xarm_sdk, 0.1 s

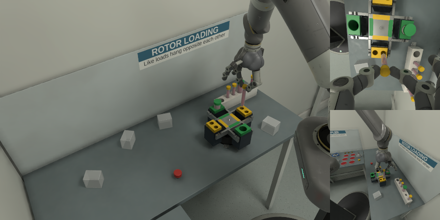R 293 -403 247, 3 -3 -100, 67 -74 4, 15, tips 0 -21 175, 30 94 176, 0 18 178, -30 98 175. Base. Camera 412 621 980, 17 -74 -65, -98 -17 -6
arm.set_servo_cartesian([292.8, -403.4, 246.7, 177.6, 0.1, 42.3])
arm.set_gripper_position(86)
arm.move_thumb(0.0, -20.7, 175.4)
arm.move_index(30.3, 94.2, 176.3)
arm.move_middle(0.0, 18.0, 177.6)
arm.move_ring(-30.3, 98.2, 174.8)
base.move(0.0, 0.0, 0.0)

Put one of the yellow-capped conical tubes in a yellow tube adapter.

arm.set_servo_cartesian([292.6, -403.1, 246.7, 178.0, 0.1, 42.3])
arm.set_gripper_position(3)
arm.move_thumb(0.0, -11.8, 172.0)
arm.move_index(30.3, 94.1, 176.3)
arm.move_middle(0.0, 3.5, 172.1)
arm.move_ring(-30.3, 94.4, 175.8)
